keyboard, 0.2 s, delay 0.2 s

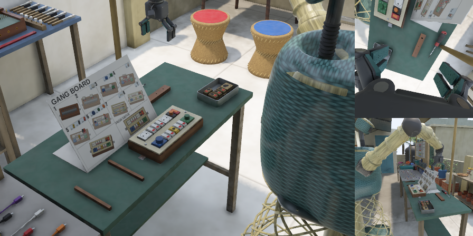R -92 787 1664, 1 100 0, -86 1 51, 112. Base. Camera 1905, -1 59 81, 100 2 0

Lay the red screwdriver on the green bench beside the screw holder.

esc
